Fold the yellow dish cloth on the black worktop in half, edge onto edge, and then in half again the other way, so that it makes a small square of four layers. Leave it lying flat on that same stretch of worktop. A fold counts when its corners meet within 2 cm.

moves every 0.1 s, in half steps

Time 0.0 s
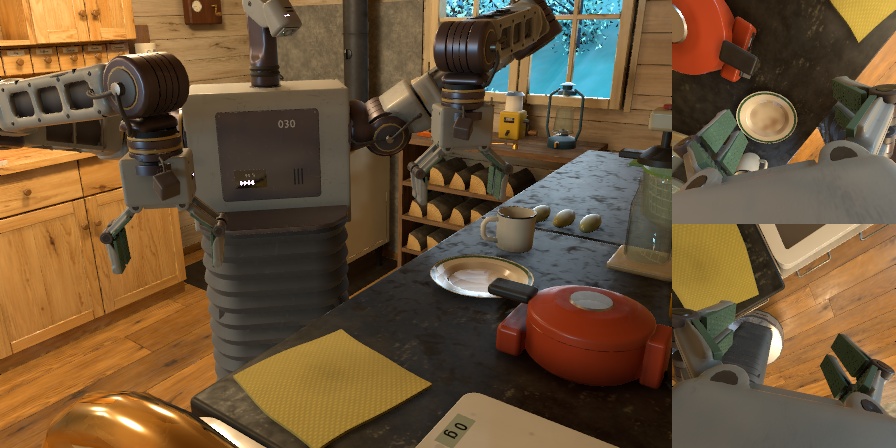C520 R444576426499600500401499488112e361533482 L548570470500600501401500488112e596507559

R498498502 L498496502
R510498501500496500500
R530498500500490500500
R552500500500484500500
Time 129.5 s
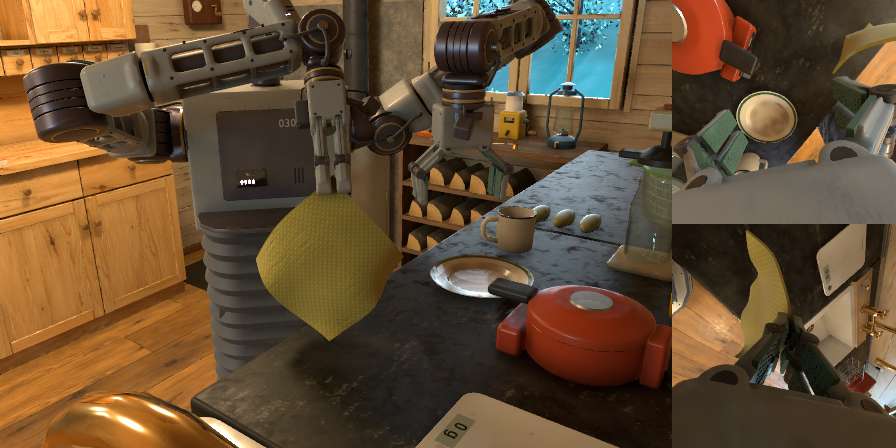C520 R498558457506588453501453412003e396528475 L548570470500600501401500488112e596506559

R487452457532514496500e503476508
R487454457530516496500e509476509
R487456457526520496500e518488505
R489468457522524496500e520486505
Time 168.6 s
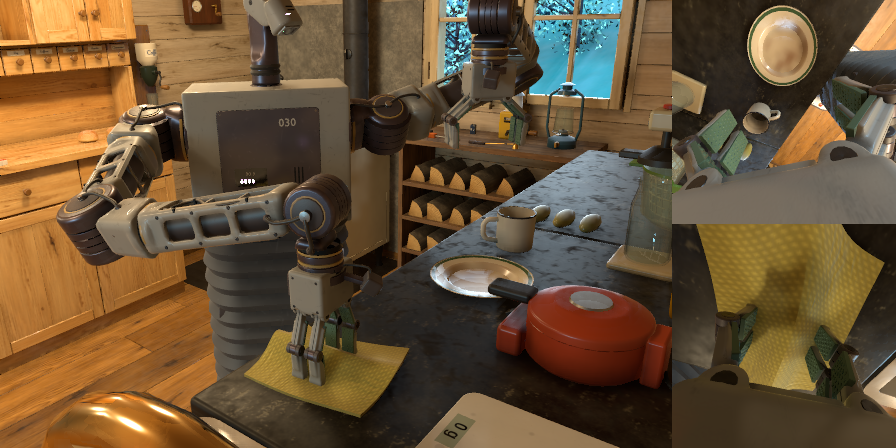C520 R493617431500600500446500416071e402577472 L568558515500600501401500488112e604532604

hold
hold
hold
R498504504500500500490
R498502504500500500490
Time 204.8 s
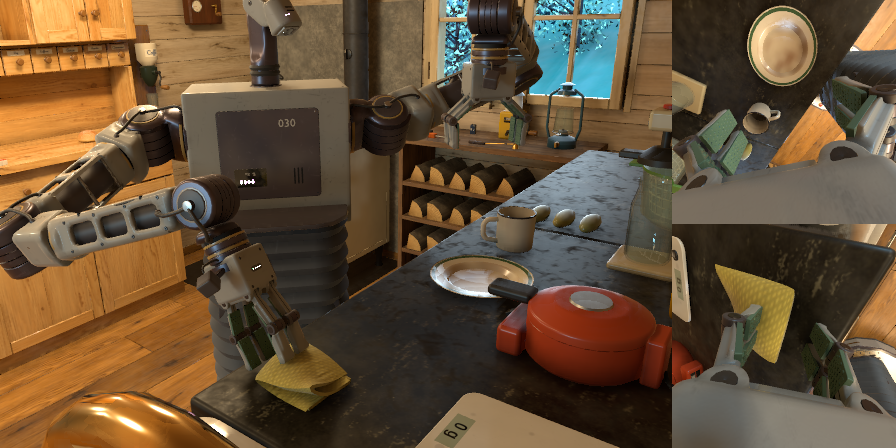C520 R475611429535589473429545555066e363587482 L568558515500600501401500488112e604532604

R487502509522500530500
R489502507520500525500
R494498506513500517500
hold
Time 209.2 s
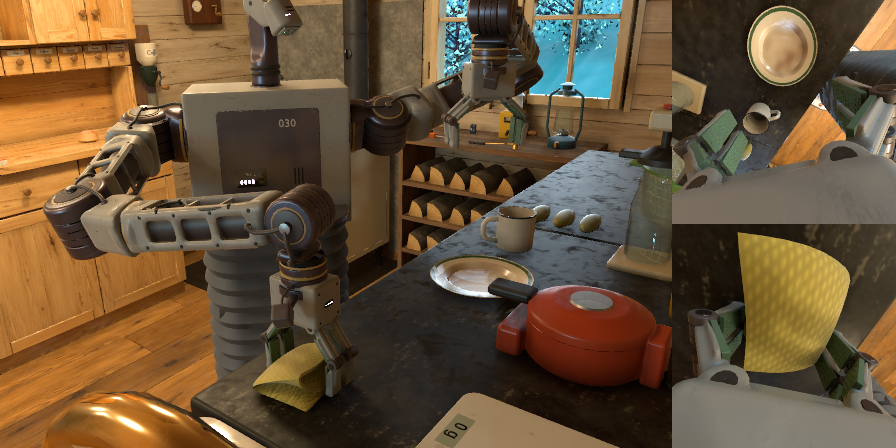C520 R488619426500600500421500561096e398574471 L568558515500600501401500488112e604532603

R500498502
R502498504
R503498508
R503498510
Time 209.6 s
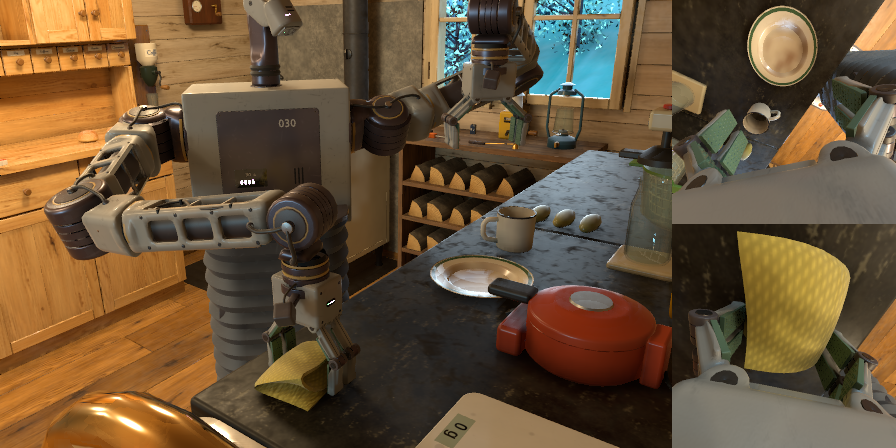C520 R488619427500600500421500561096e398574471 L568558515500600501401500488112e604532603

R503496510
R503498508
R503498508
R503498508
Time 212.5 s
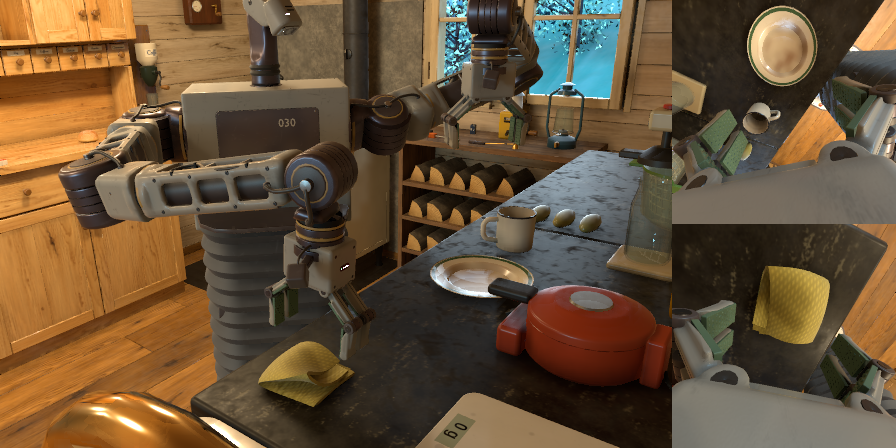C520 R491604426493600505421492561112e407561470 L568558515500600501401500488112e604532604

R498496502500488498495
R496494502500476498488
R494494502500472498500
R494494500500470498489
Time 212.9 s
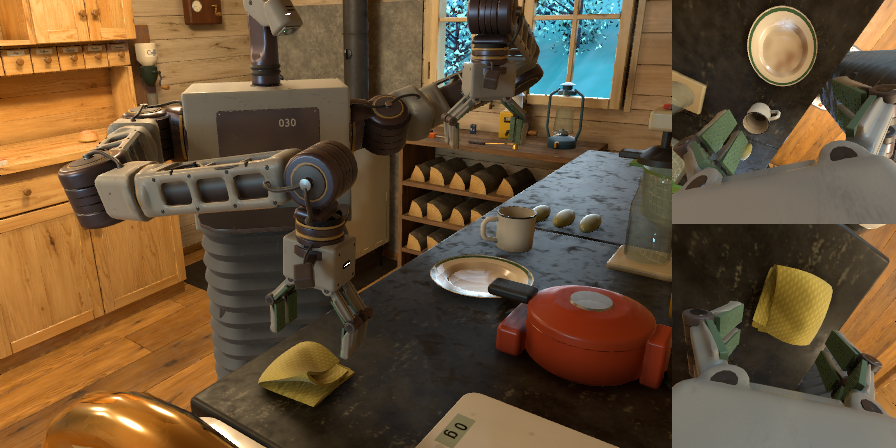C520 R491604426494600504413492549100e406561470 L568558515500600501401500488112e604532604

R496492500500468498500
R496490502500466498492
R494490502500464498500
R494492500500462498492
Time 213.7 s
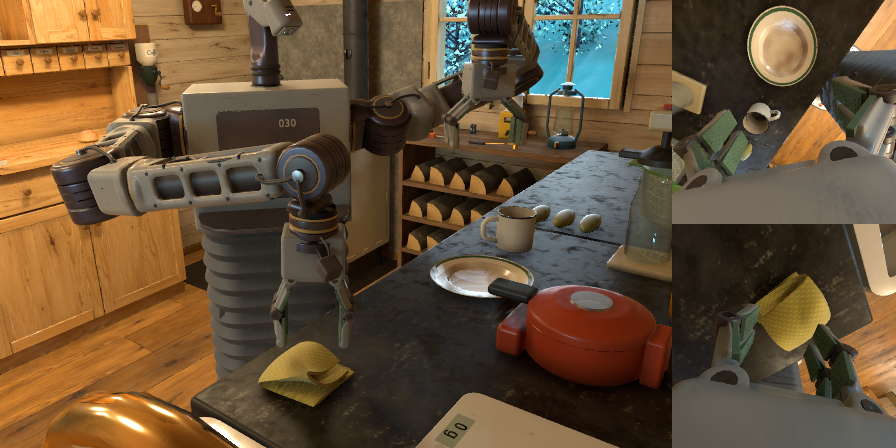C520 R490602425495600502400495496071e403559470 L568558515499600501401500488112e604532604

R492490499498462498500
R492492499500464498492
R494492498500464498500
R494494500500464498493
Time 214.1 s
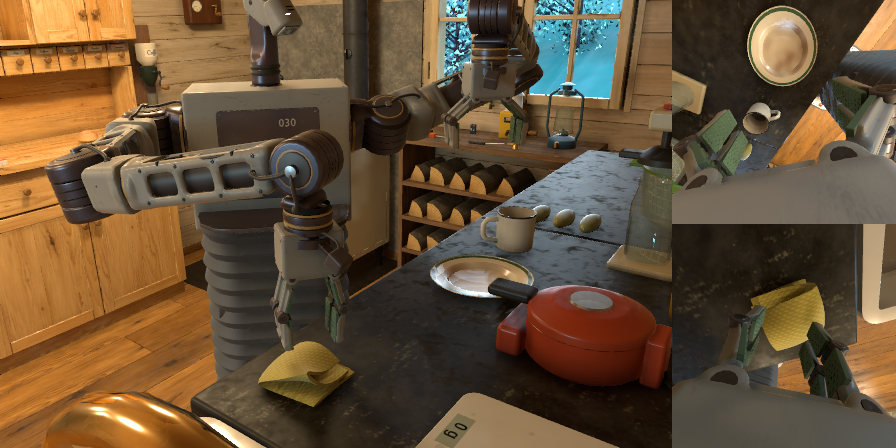C520 R489600424497600501405497468057e402559470 L568558515500600501401500488112e604532604

R492494499500464498500
R490496499500464498500
R492496499500464498500
R494496500500468496500
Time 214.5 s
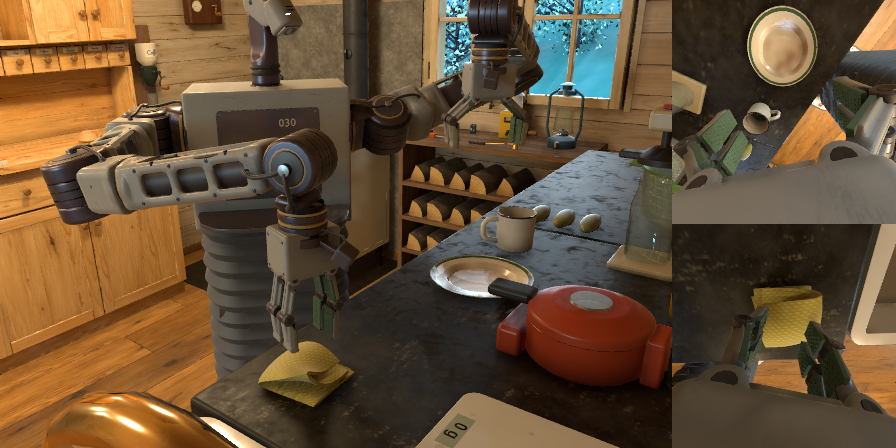C520 R487600424498600500418498443050e400559470 L568558515500600501401500488112e604532604

R494496500500468496500
R494498500498470498500e500494498
R494498500498472498500
R496498500500476498500
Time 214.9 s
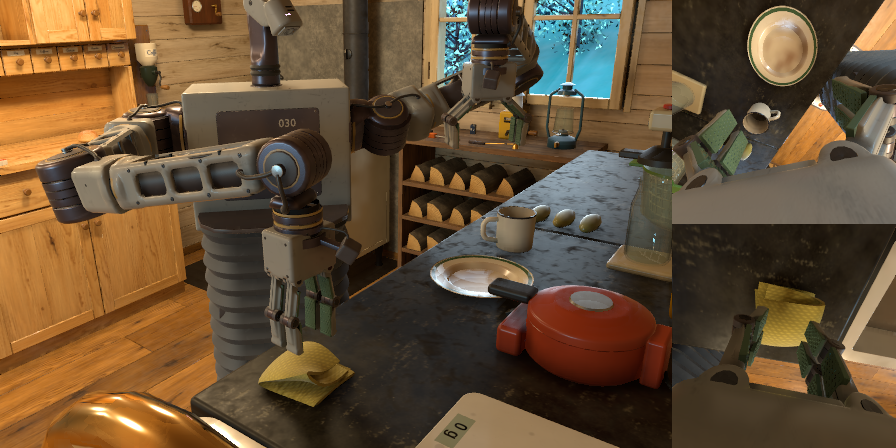C520 R487600423500600499434500425050e398559470 L568558515500600501401500488112e604532604

R498510502500486500500
R500522502500494500500
R500526500
R502522496
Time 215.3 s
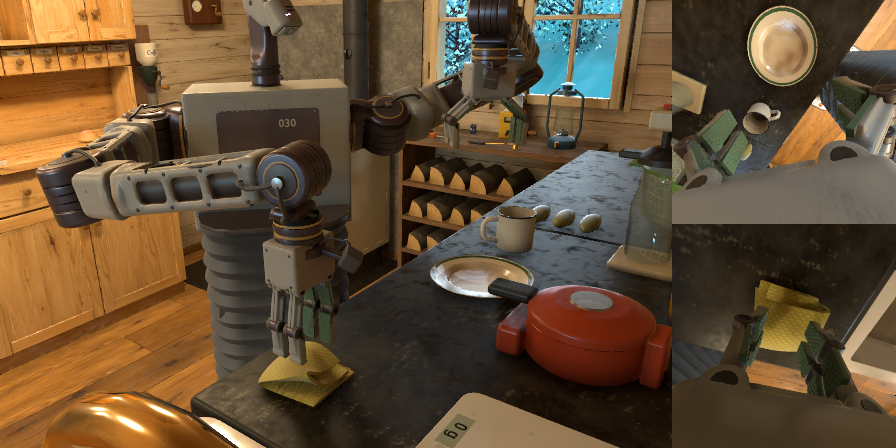C520 R487604423500600500439500421050e398561470 L568558515500600501401500488112e604532604

R504520496
R504516496
R504514498
R504512498
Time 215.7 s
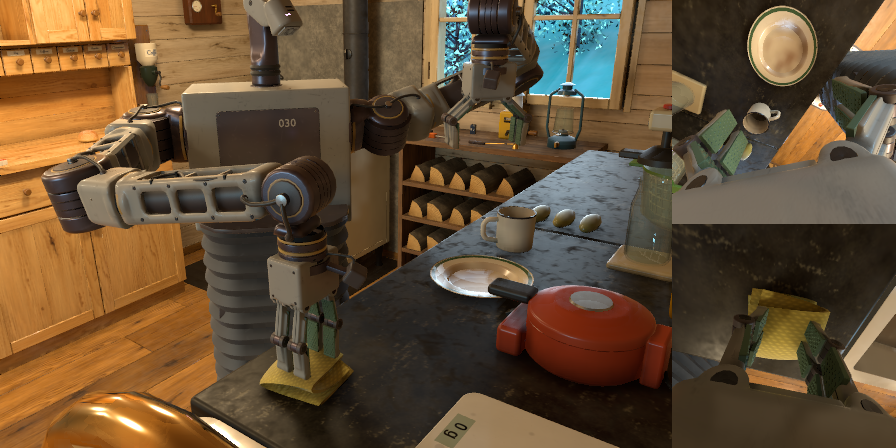C520 R488609422500600500439500421050e400563470 L568558515500600501401500488112e604532604

R504512498
R502510498
R500506500
R498504502
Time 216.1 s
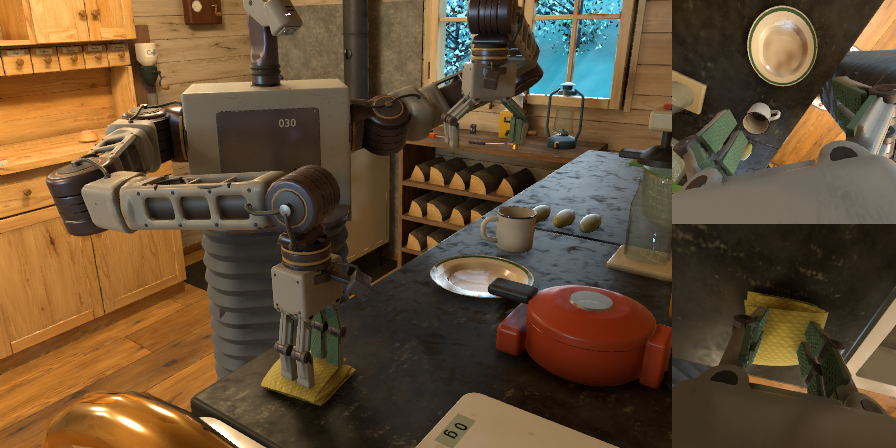C520 R489611421500600500439500421050e401564470 L568558515500600501401500488112e604532604

hold
hold
hold
R498496500
R498492502
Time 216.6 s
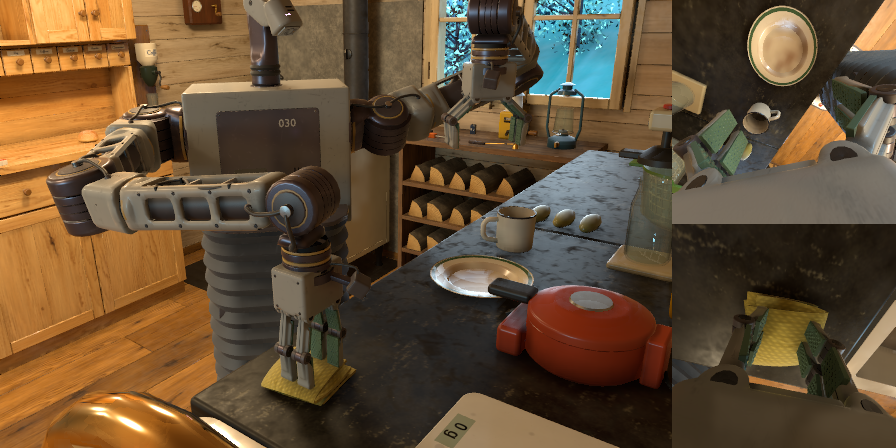C520 R489611421500600500439500421050e401564470 L568558515500600501401500488112e604532603

R498488502
R498486502
R498484502
R498482502
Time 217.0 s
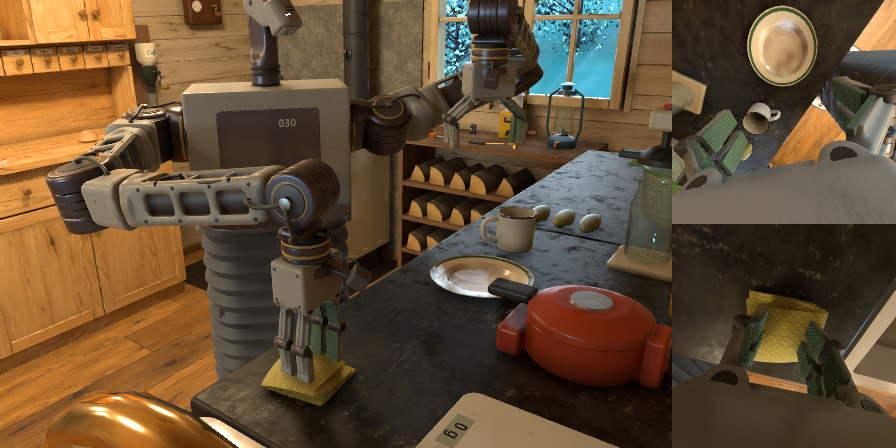C520 R489609421500600500439500421050e401563470 L568558515500600501401500488112e604532603

R498478502
R498476502e508486499
R498472502e508480499
R498468502
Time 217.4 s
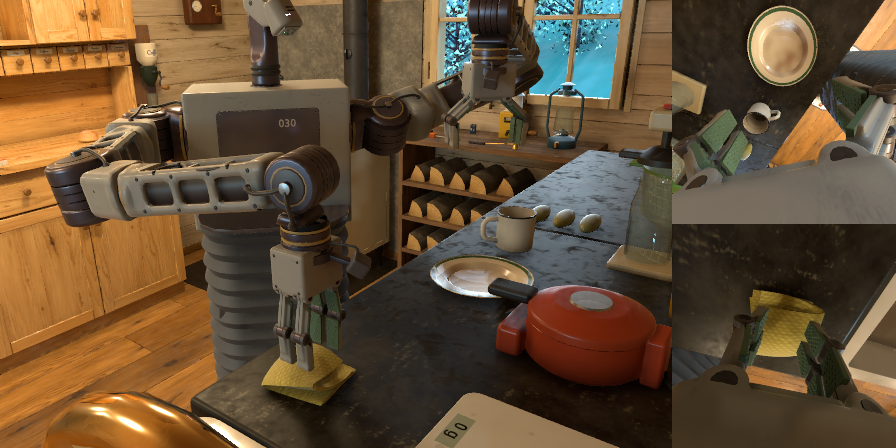C520 R489604421500600500439500421050e401560470 L568558515500600501401500488112e604532604

R498464502
R498464502
R498474502
hold
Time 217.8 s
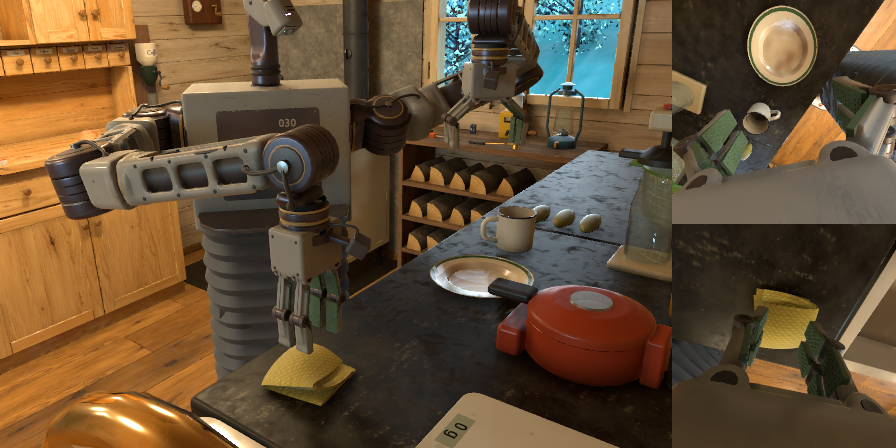C520 R489598421500600500439500421050e402557470 L568558515500600501401500488112e604532604

hold
hold
R490514505
R483530509
R483536509
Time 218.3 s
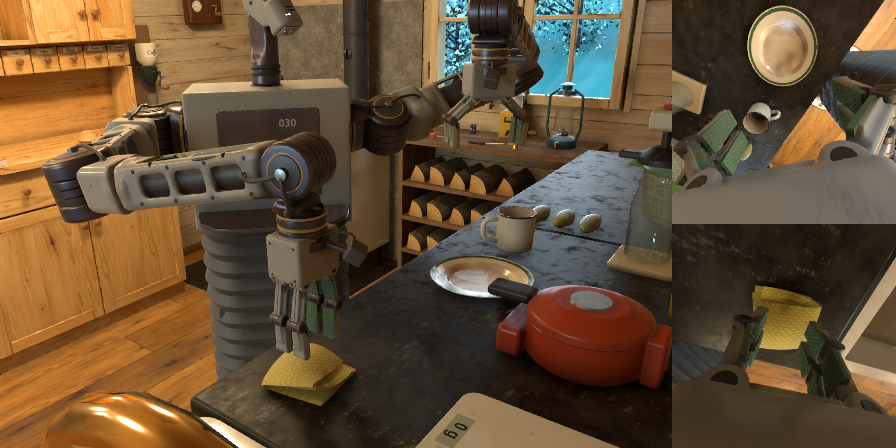C520 R488602422500600500439500421050e400559470 L568559515499600501401500488112e604532604

R487532507
R492526503
R496518502
R502510502
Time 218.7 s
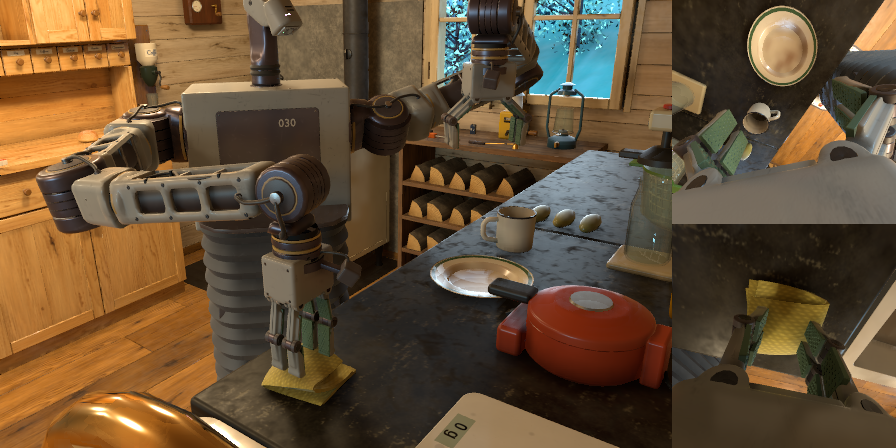C520 R486608422500600500439500421050e398563470 L568558515500600501401500488112e604532604

R504506502
R504504502
R504502500
R506498500
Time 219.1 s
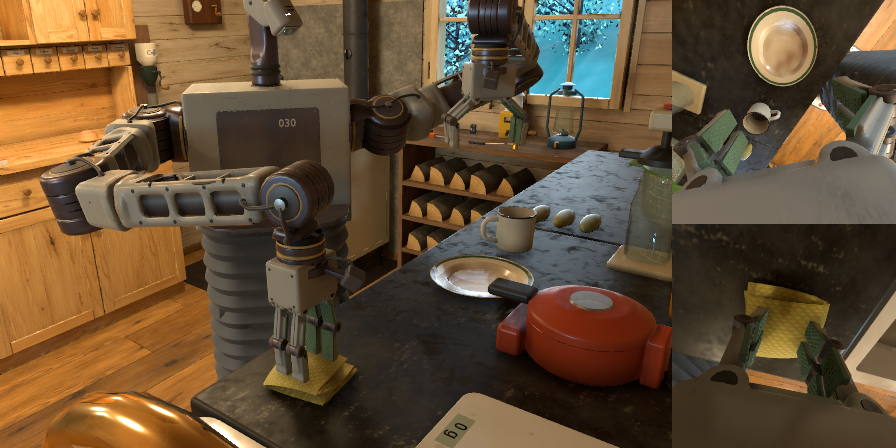C520 R488610422500600500439500421050e399563470 L568558515500600501401500488112e604532604

R506498502
R506496502
hold
R500496500
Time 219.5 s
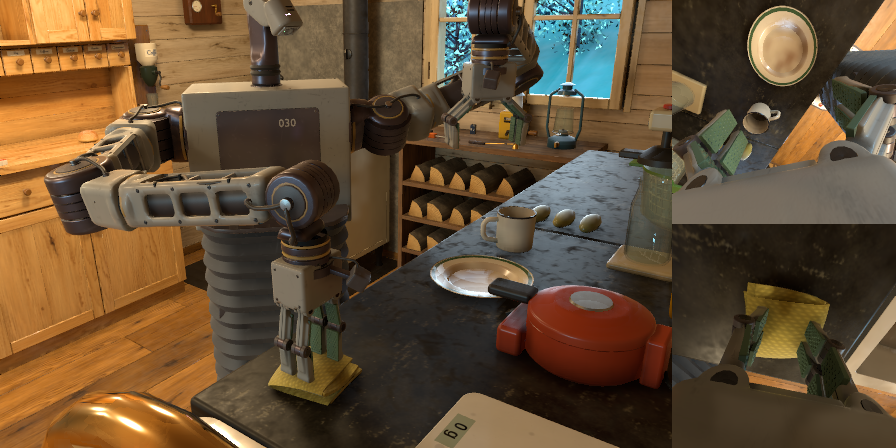C520 R489610422500600500439500421050e401563470 L568558515500600501401500488112e604532604

hold
R498498502
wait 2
R498494502
R498490502
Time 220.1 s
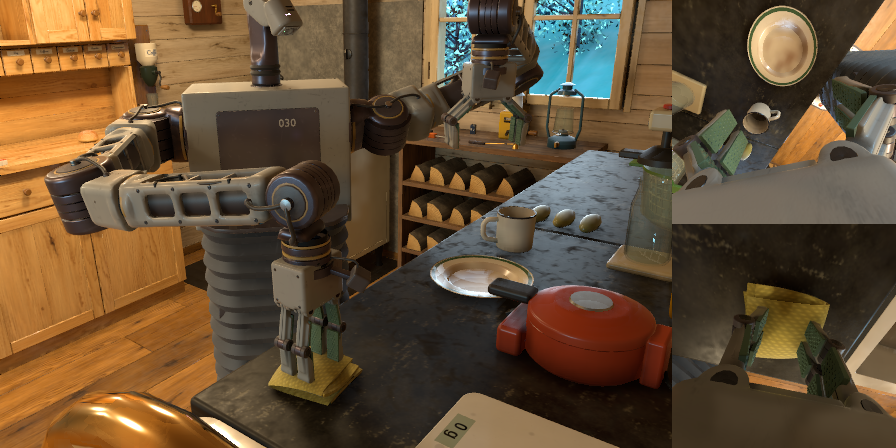C520 R489610422500600500439500421050e401563470 L568558515500600501401500488112e604532604

R498488502498500502500
R498488502496500502500
R500486504494500504500
R498484504492500505503
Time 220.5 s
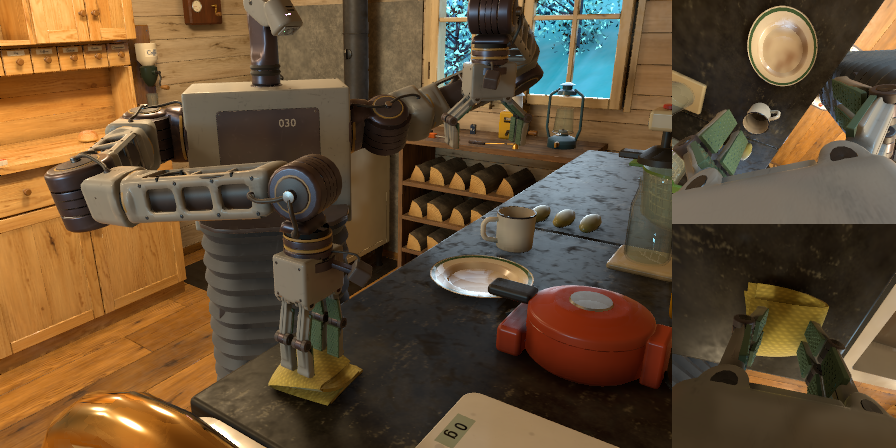C520 R489608422498600497439497421050e401562470 L568558515500600501401500488112e604532604

R500482504491498507500
R502482502489496509521
R510484503485490511500e522476500
R516486505483486511529
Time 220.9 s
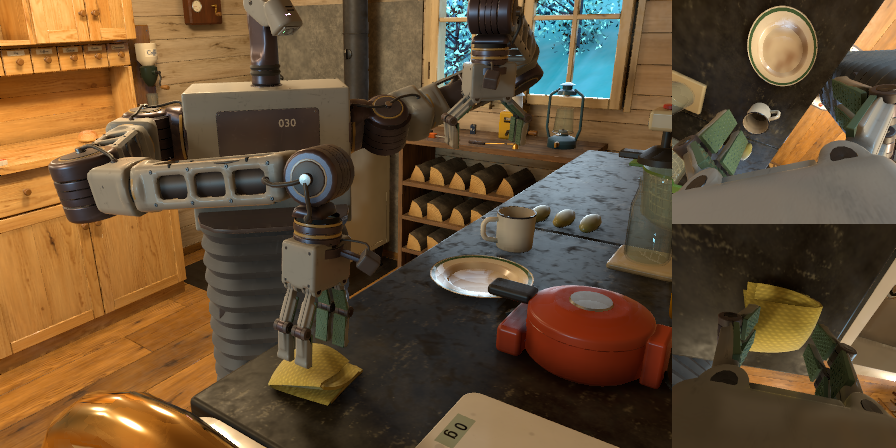C520 R491604422492599488443486419071e403558470 L568558515500600501401500488112e604532604

R520494507481484513500
R520500507481486513500
R512502507487492507500
hold
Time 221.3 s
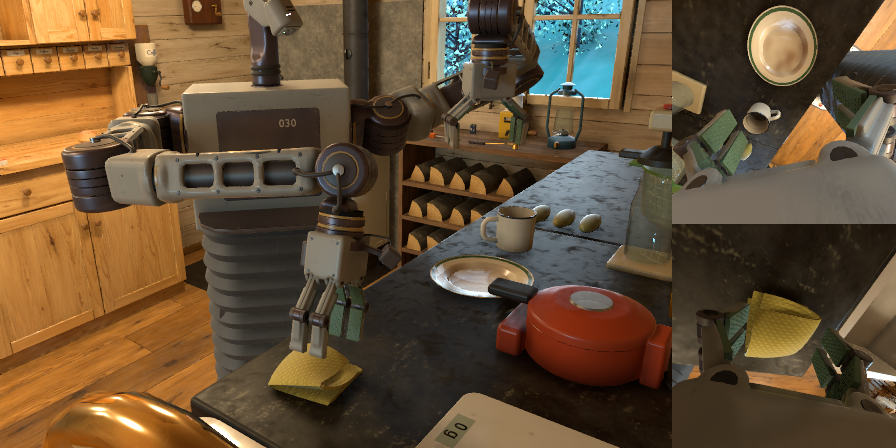C520 R495604423486596475453471417090e407555470 L568559515499600501401500488112e604532603

hold
hold
hold
R500510500492496503508
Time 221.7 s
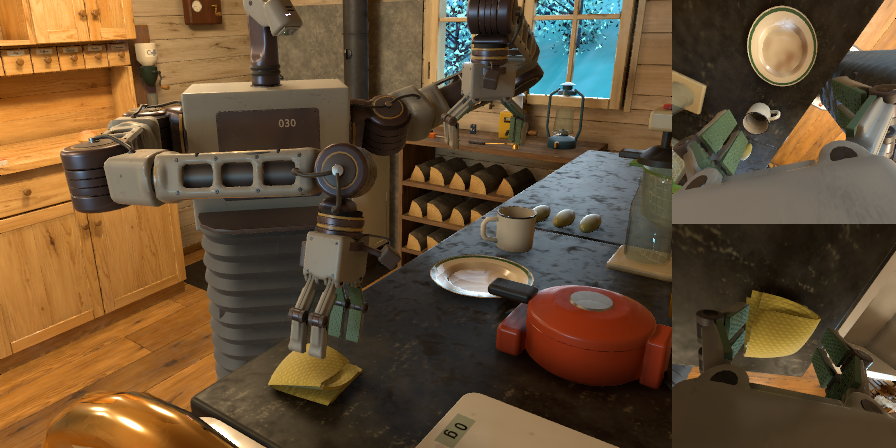C520 R495604423486596475452471417090e407555470 L568558515500600501401500488112e604532603

R502524498485494509511
R500530498485496507500
R498528498490498503500
R494522500
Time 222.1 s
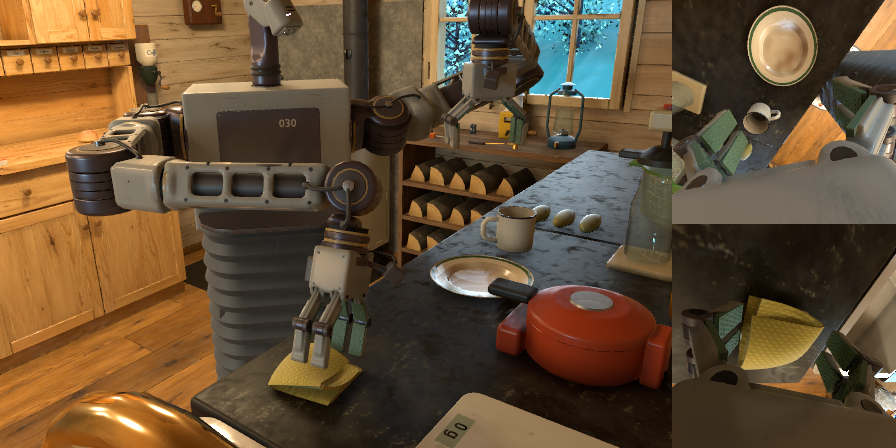C520 R495611422482592465457461419101e408557470 L568559515500600501401500488112e604532603

R496514502
R498506500
R498504500502500498495
R498502502508498497500
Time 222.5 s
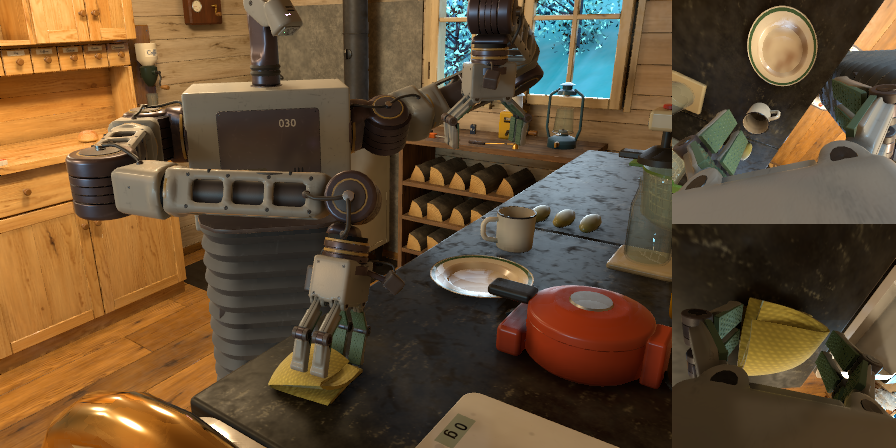C520 R495613422482592466457462418099e408559470 L568558515500600501401500488112e604532603

R498502502513500493496
R496504500515500491500
R496504500513500493500
R498502502510500495497
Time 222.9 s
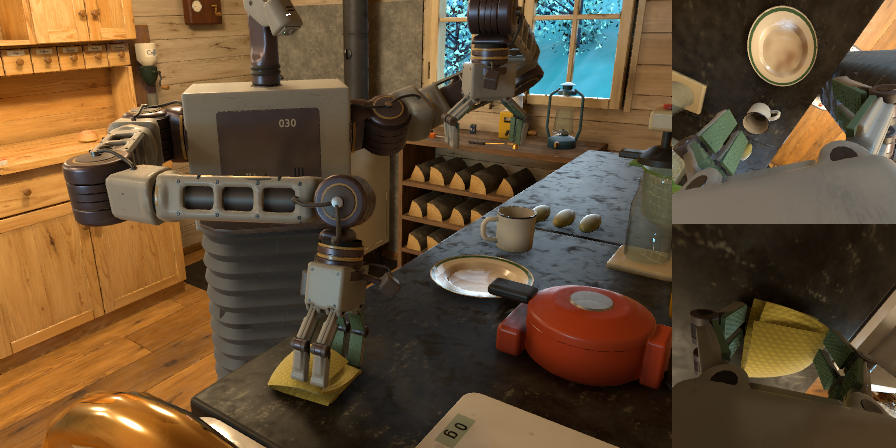C520 R495615422487596476455473415095e407561470 L568558515500600501401500488112e604532603

R498500502508500495500
hold
hold
R498498502
hold
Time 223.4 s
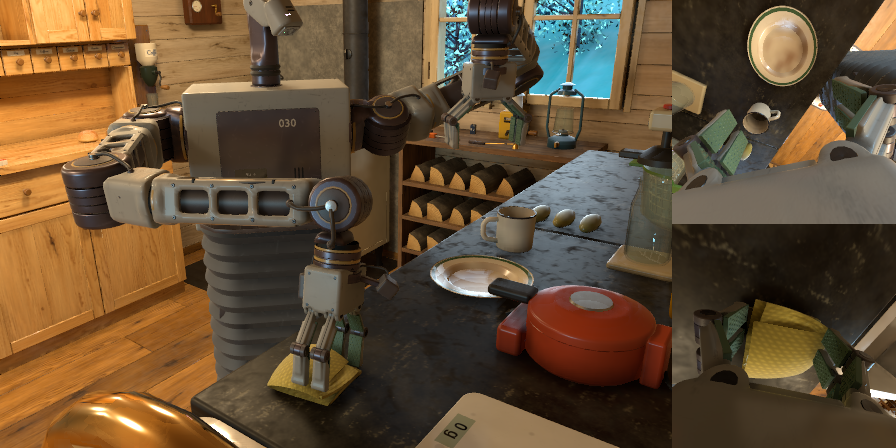C520 R495615422490597479455477414092e406562470 L568558515500600501401500488112e604532603

R498498502500500500496
R500496504
R500496506498500502490
R500496506498500502497
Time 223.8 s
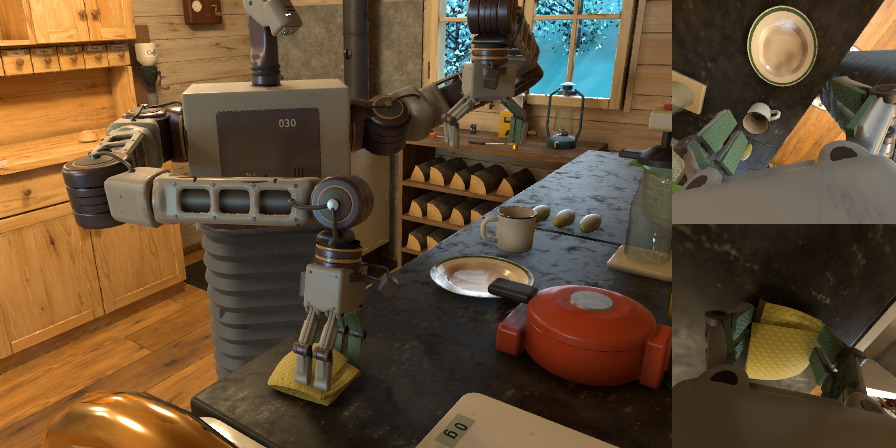C520 R495615423489597479455476414082e407562470 L568558515500600501401500488112e604532603

R500496506
R500498506498500500500
R500496506498500500496
Re504492500
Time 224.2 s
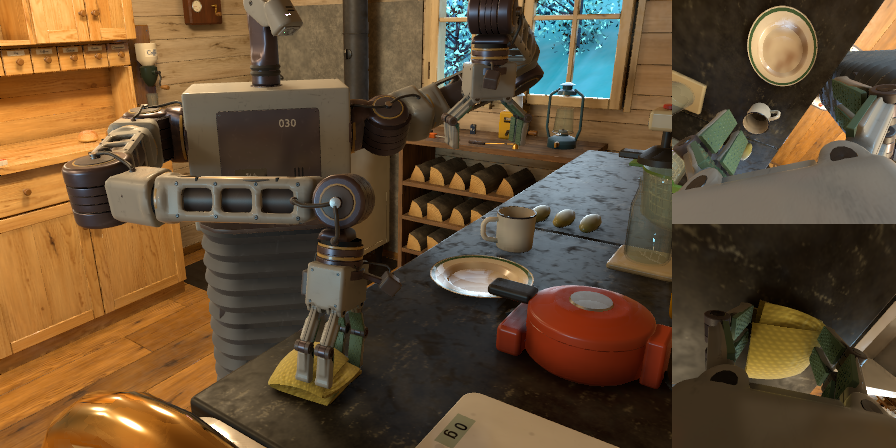C520 R496615424489597478455476414082e407561470 L568558515500600501401500488112e604532603

hold
hold
R498498502
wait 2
R498496502496500502500
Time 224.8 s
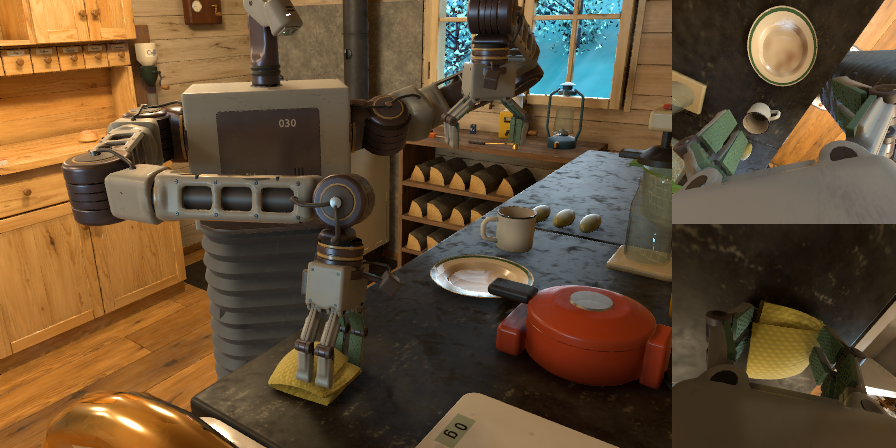C520 R496615423489597478455475414082e407560470 L568558515500600501401500488112e604532603

R498494504492500503503
R500492504490500505500
R500492504487500507504
R500492506487500507500
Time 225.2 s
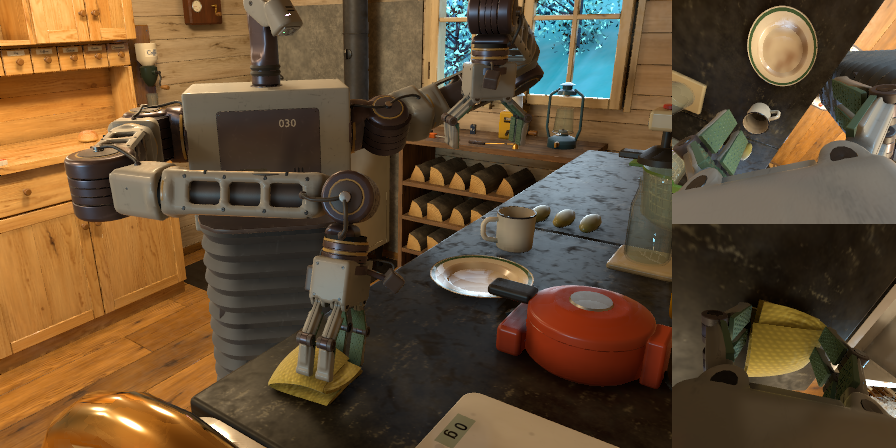C520 R496614424485594470456466417086e408559470 L568558515500600501401500488112e604532603

R500490506487500507500
R500488506490500505500
R500486504492500505503
R500480504498502502500
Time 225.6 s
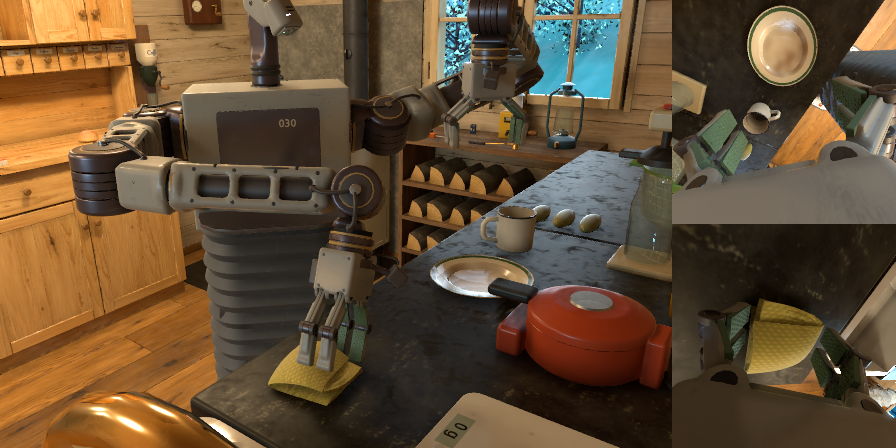C520 R496611425481591463458459419089e409557470 L568558515500600501401500488112e604532603

R500472506506504496500
R496468502515504491500
R494468500517502489500
R494478500511500493500
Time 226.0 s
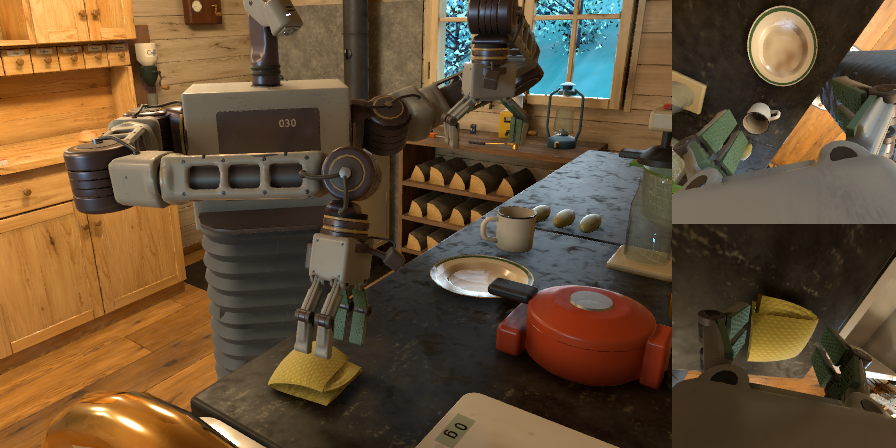C520 R496605425486595473454469417089e408556470 L568558515500600501401500488112e604532603

hold
hold
hold
R496496504503508492500
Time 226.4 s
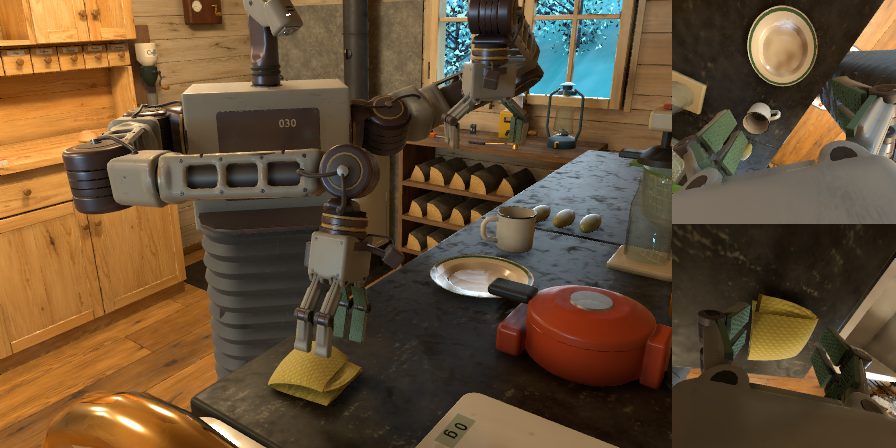C520 R496605425486596474453470417089e408556470 L568559515499600501401500488112e604532603

R492494505505518484495
R490492505505522480500
R489492507505520480493
R485490507507522480500
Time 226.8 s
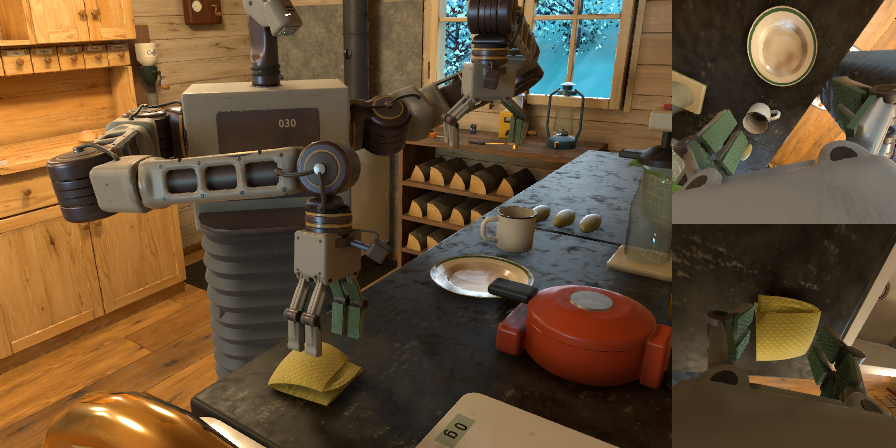C520 R494604426497598479437482425081e402559470 L568558515500600501401500488112e604532603

R485490507508524478496e466510500
R483492507508524476500
R481490509508526476496
R481492509508526476500
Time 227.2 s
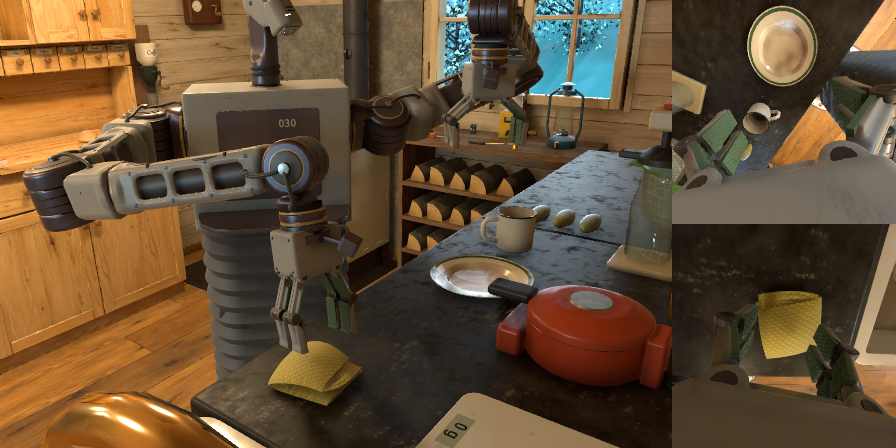C520 R491603427510598484421498438073e392562470 L568558515499600501401500488112e604532603

R481492509508526474496
R479494509508526474500
R479494509508526476496
R479496509508526476500
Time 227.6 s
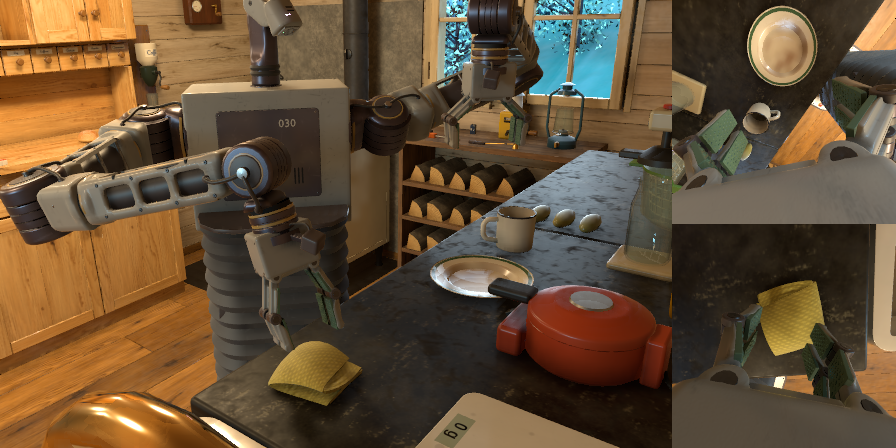C520 R487602428526596486412517456065e381568472 L568558515499600501401500488112e604532603

R479496509508526476496
R479498509508526474500
R481500507508526476496
R481502507508526476500
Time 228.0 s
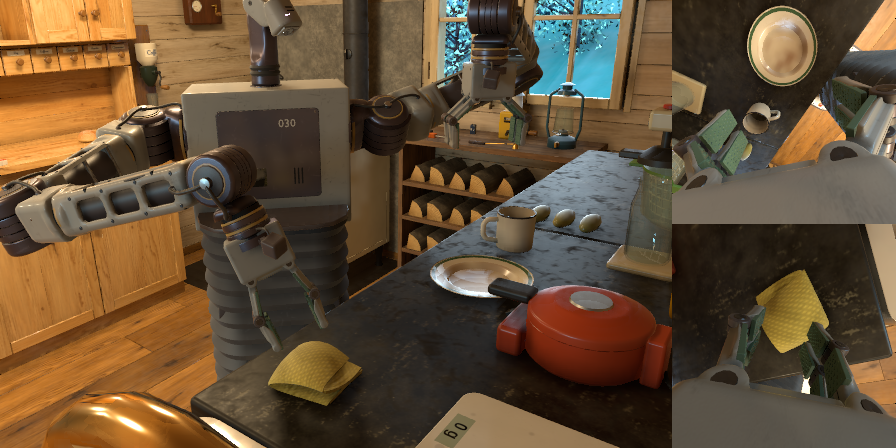C520 R483602430540590485410536476057e371574476 L568558515499600501401500488112e604532604

R481500509506526476496
R479502509506526474500e450522527
R481502507508526474497
R481504507508526476500
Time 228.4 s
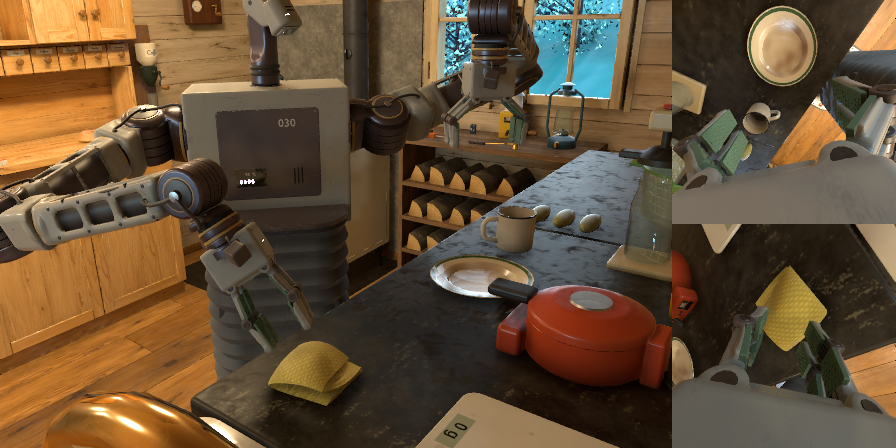C520 R479603431553582480415553496050e360579481 L568558515499600501401500488112e604532604

R481506507508526476500
R481506507508526474500
R481506507508526474500
R481506507508524476500
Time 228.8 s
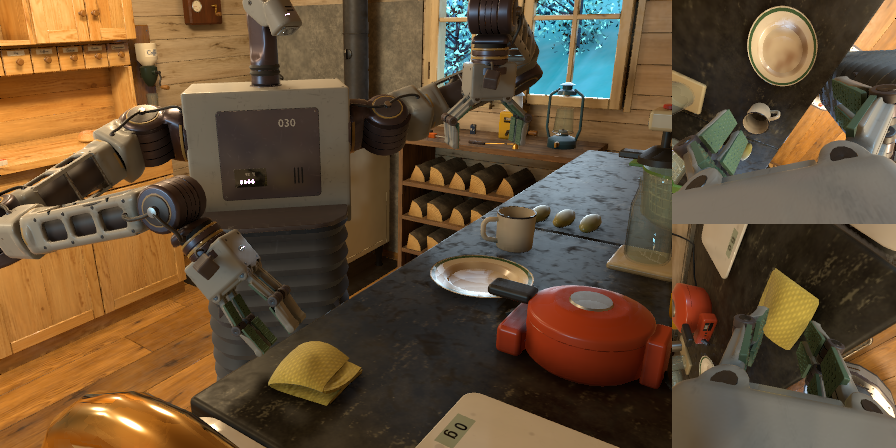C520 R475605432562573472428568516050e351585488 L568558515499600501401500488112e604532604

R483508507508524476500
R488506505506524478500
R490504503505520480500
R496508502501512486500
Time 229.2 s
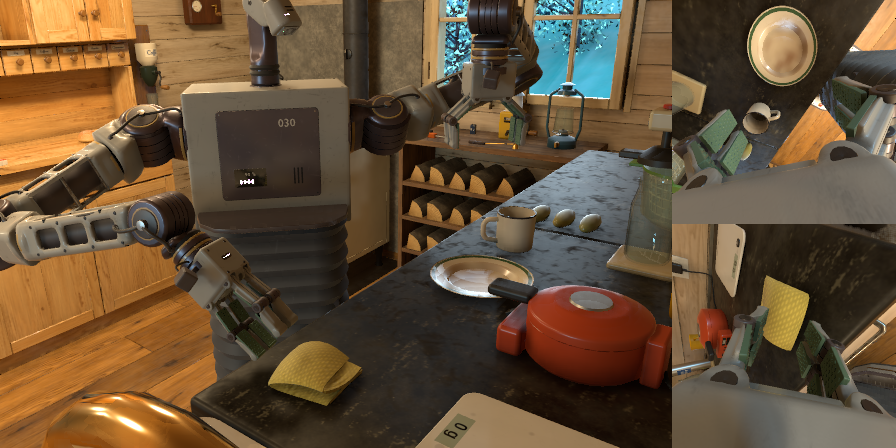C520 R473607433568564465443577529050e345589495 L568558515499600501401500488112e604532604

R502514500497504490500
R506514498496500494500
R506510496498500496500
R502504498498500498500
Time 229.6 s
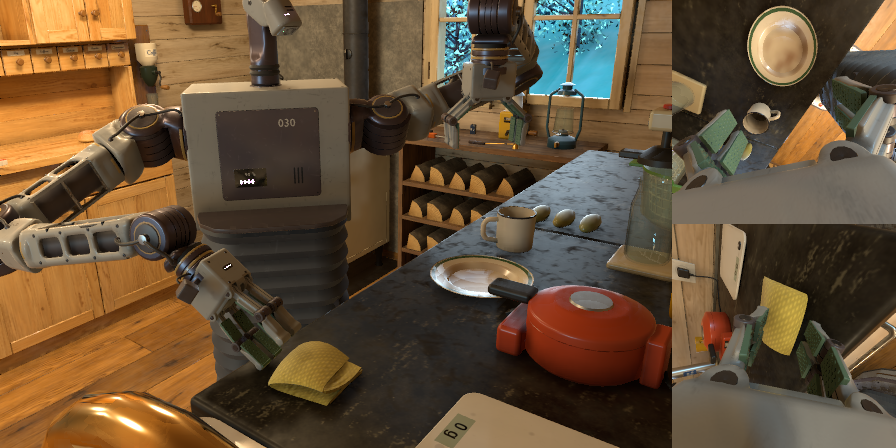C520 R475610432571560463447580528050e345592497 L568558515500600501401500488112e604532603

hold
hold
hold
R506496504505500510510
R512498507511500519520
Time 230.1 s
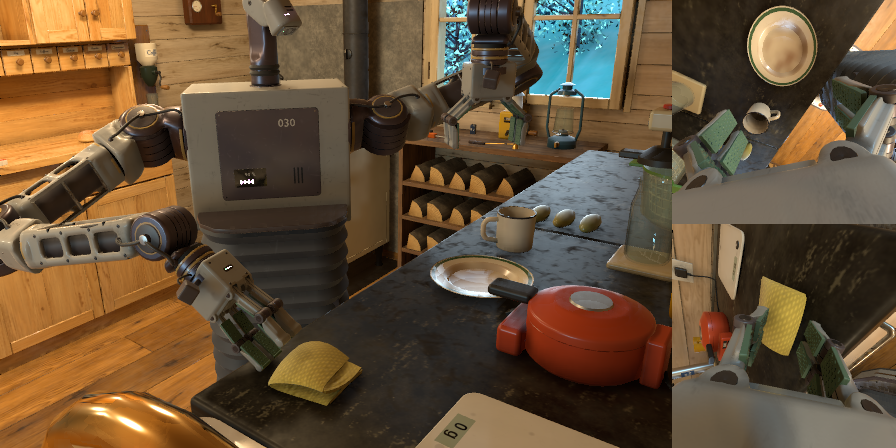C520 R475610432569563464444578529052e346591495 L568558515500600501401500488112e604532604

R520498507512500523500
R522502504512500525510
R520500497511500519500
R516500495507500513500
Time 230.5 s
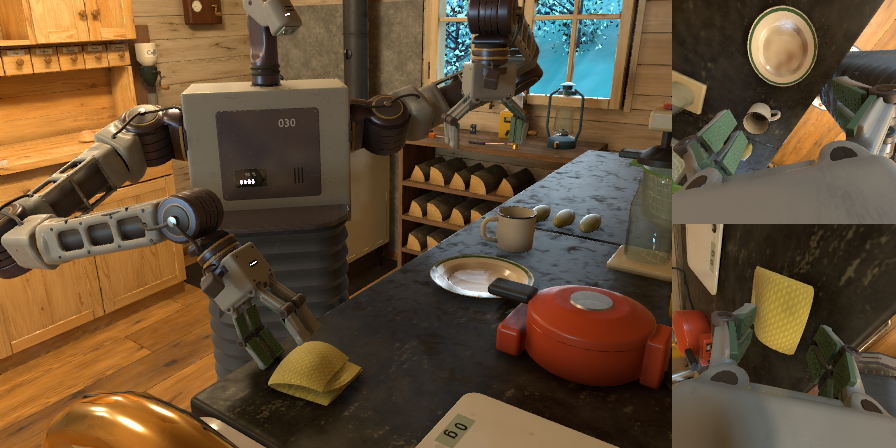C520 R480611432557576470433565536076e356589487 L568559515500600501401500488112e604532603

R510500497503500508500e523488482
R506498498
R506496498
R506496498
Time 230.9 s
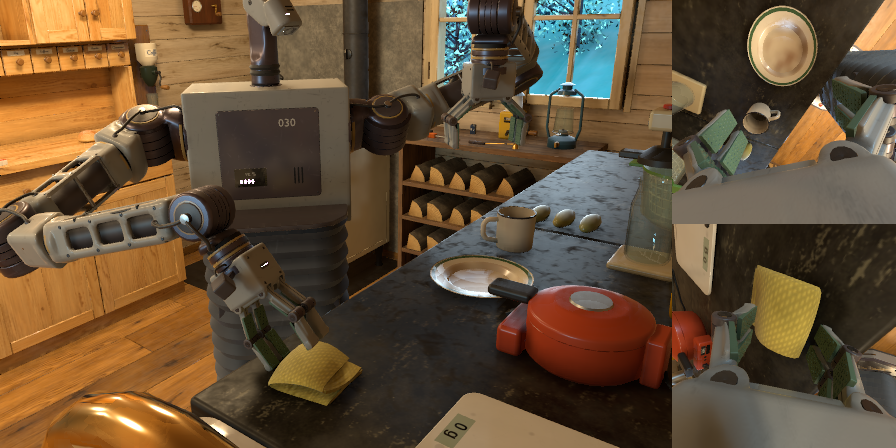C520 R482611431554579472430561537076e360587484 L568558515500600501401500488112e604532604

R504496498
hold
hold
hold
R500496500
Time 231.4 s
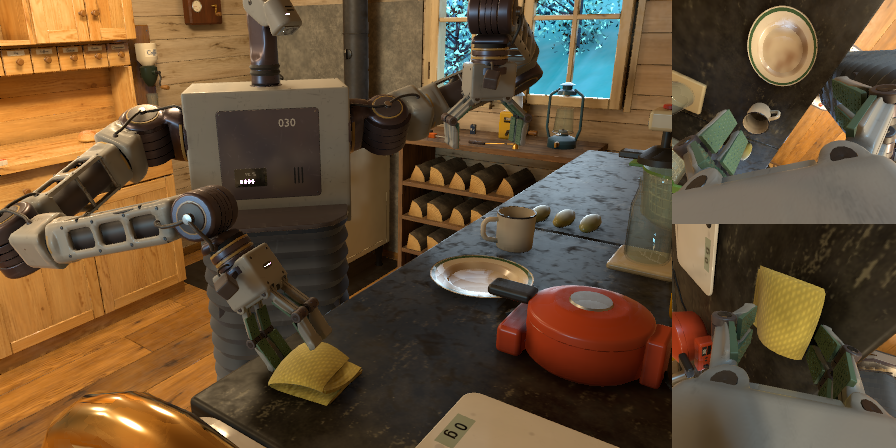C520 R483611431554579472430561537076e360587484 L568558515500600501401500488112e604532604

R502498498
R504496498498500498500
R504494500498500496500
R502492500498500496500
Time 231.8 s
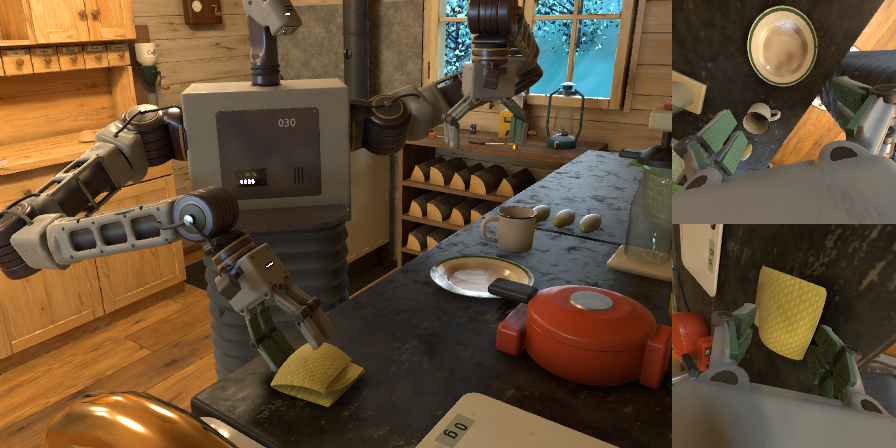C520 R484611430556578471431563536076e361587484 L568558515500600501401500488112e604532604

R500492500496500496500
R500490500496500496500
R500488500498500496500
R500486502498500496500
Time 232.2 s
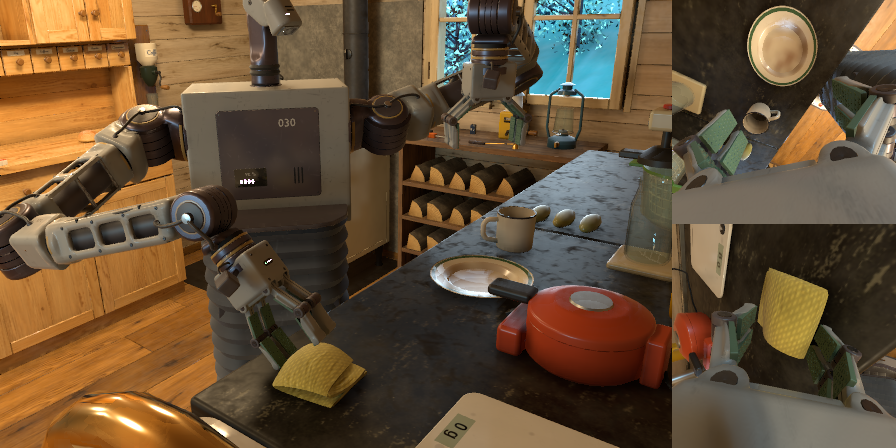C520 R485609430558575469433566535076e360588484 L568558515500600501401500488112e604532604

R500488502498500496500
hold
hold
R498496502
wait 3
